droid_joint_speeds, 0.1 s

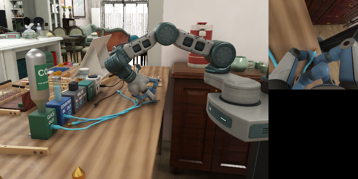R joints 82 -78 63 63 -68 107 -37, 374 -188 19, -68 -21 -71, -27 96 -2, 8, tips 0 -13 157, 21 0 125, 0 14 158, 23 0 99. Torso joints 520. Base. Camera 616 820 380, -14 -95 -29, -99 15 0

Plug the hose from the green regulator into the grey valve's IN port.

[-0.18, 0.35, -0.17, 0.32, 0.33, -0.37, -0.03, 0.94, 0.000, -0.018, -0.001, 0.000, 0.000, 0.000, 0.000, 0.000, 0.000, 0.000, 0.000, 0.000, 0.000, 0.000, 0.000, 0.00]
